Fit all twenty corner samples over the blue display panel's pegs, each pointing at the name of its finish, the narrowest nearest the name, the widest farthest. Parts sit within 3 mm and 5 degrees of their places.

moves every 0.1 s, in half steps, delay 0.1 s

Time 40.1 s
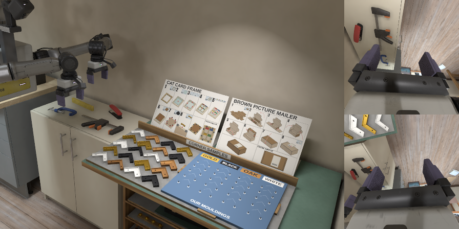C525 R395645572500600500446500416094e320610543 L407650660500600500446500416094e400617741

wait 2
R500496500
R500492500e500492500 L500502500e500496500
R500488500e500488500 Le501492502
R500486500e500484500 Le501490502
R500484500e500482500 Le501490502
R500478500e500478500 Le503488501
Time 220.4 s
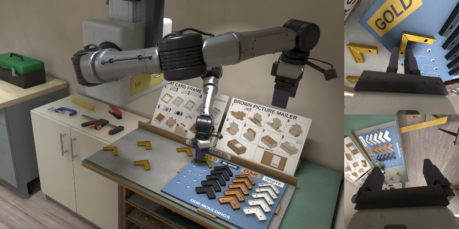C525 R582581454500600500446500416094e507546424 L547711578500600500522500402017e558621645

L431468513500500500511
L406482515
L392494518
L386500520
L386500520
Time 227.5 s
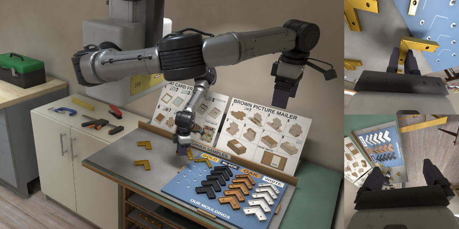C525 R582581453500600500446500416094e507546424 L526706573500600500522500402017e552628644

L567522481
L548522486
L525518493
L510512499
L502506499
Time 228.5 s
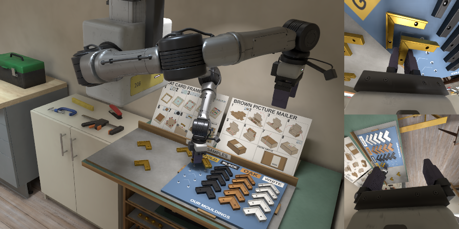C525 R582581454500600500446500416094e507546424 L543712569500600500522500402017e557628640

L500516500
L500516500
L500516500
L500516500
L500514500
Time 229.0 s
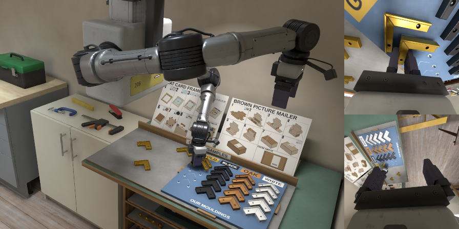C525 R582581453500600500446500416094e507546424 L543716569500600500522500402017e556630639

L500512500
hold
hold
hold
L500502500501498497510
L500502500501498497504
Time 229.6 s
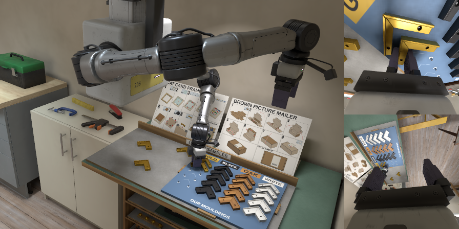C525 R582581454500600500446500416094e507546424 L543718569500600500522500402017e555631639

L500502500500500500500
hold
hold
hold
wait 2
L500488500e508490499
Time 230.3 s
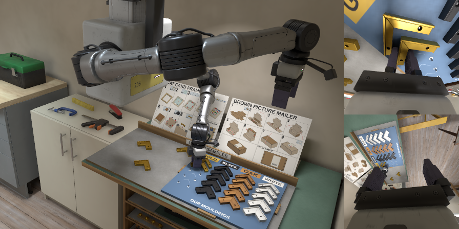C525 R582581453500600500446500416094e507546424 L543718569501600500522500402021e555631638

L500474500
L499464504
L494464513
L486468532
L478474552500500500511
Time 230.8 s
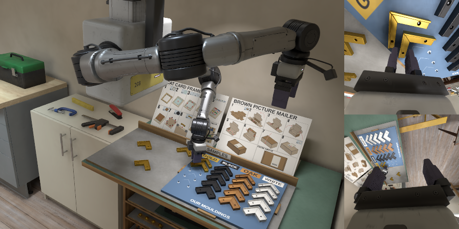C525 R582581453500600500446500416094e507546424 L542711570501600500522500402021e557627640

L468486572
L463496583
L462502587
L464504584
L466510579501498502500
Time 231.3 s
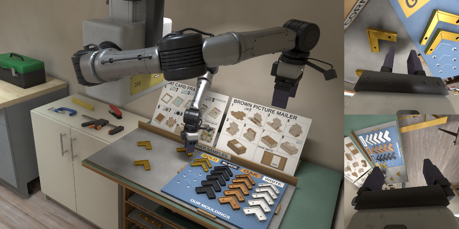C525 R582581454500600500446500416094e507546424 L533709590501600500522500402032e553616652

L470516572
L477518555
L483518537
L490514520
L496510508
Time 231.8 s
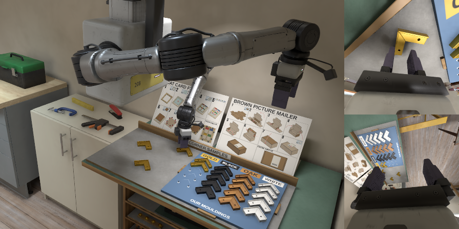C525 R582581454500600500446500416094e507546424 L527713604500600500523500403032e550609657

hold
L500502500
hold
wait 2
L500510500500502500500
L501520502
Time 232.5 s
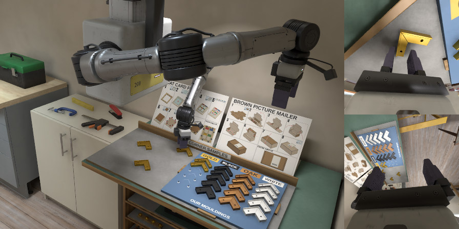C525 R582581454500600500446500416094e507546424 L526714605500600500523500403032e550610658

L498528501e501518491
L498530501
L500526500
L500518500500502500500
hold
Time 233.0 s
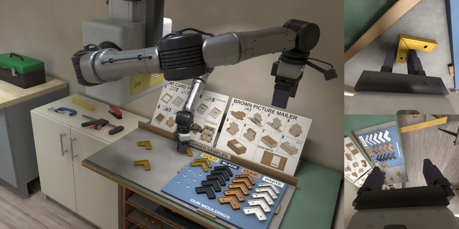C525 R582581453500600500446500416094e507546424 L526721605500600500522500402032e549614656

L500502500
hold
L501500502500500500468
hold
L500500500
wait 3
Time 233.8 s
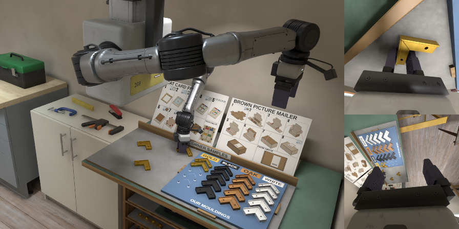C525 R582581454500600500446500416094e507546424 L526721605500600500521500402023e549615655

hold
hold
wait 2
L500486500
L500470500
L502460495
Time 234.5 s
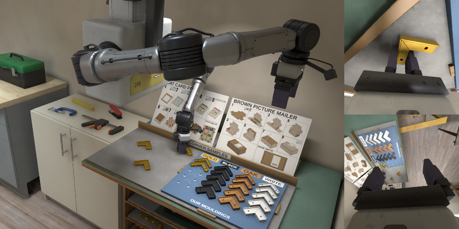C525 R582581453500600500446500416094e507546424 L526719605500600500521500402021e549614656

L505458484
L509460459
L514464432
L519474407
L521486395
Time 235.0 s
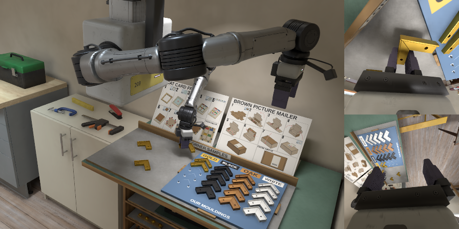C525 R582581454500600500446500416094e507546424 L529709595500600500521500402021e551611656

L524496390
L522502391e514572436
L521508395e514568432
L519512407e511562433
L515514427498498501500e505546447
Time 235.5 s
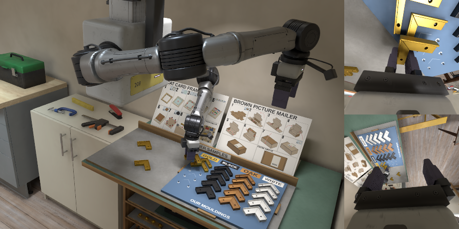C525 R582581453500600500446500416094e507546424 L534709568500600500521500402021e554628642

L511514452
L507512477
L501508491
L499504498
hold
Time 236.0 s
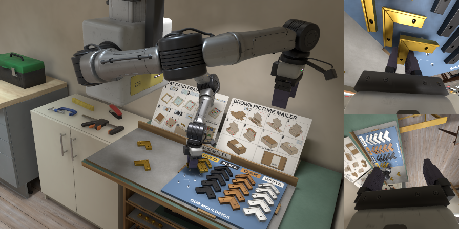C525 R582581454500600500446500416094e507546424 L536712559500600500522500402021e555636633

hold
L500506500
L500512500
L500516500
L500516500
L500516500
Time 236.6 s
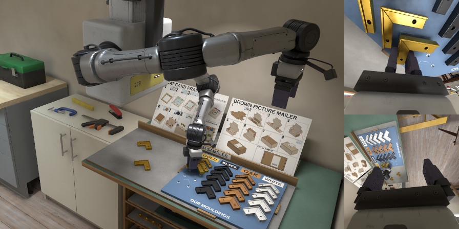C525 R582581453500600500446500416094e507546424 L536714559500600500522500402021e555637632

L500516500
L500514500
L500514500
hold
hold
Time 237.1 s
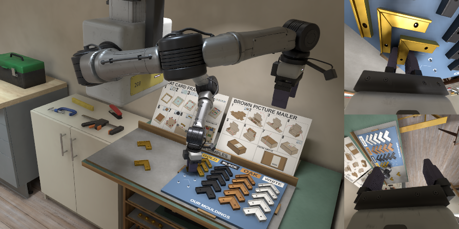C525 R582581453500600500446500416094e507546424 L536718559500600500522500402021e554638631

L500502500500500500510
L500502500500500500504
hold
hold
hold
hold
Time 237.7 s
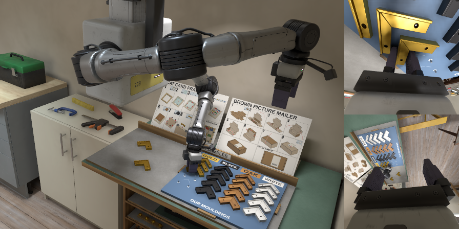C525 R582581453500600500446500416094e507546424 L536719559500600500522500402025e553638631

hold
L500486500
L500472500
L496460501
L486458503
L462464507e497496510
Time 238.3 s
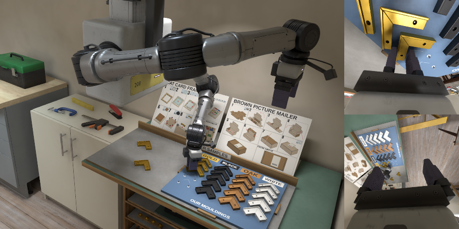C525 R582581454500600500446500416094e507546424 L536714559500600500522500402025e554637633

L438472511500500500511e486506507
L416484514e470518506
L404494516e460526505
L398500518e453530504
L398500518e448532503
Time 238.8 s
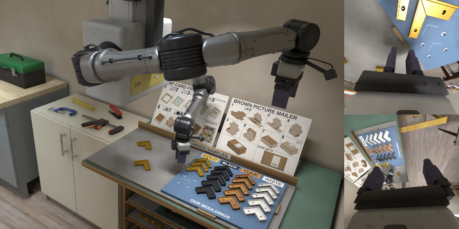C525 R582581454500600500446500416094e507546424 L520708562500600500522500402025e549639635

L398500518e443532501
L400500516e441530499
L400504516e438528498
L400508517e436528499
L407512517e438524498
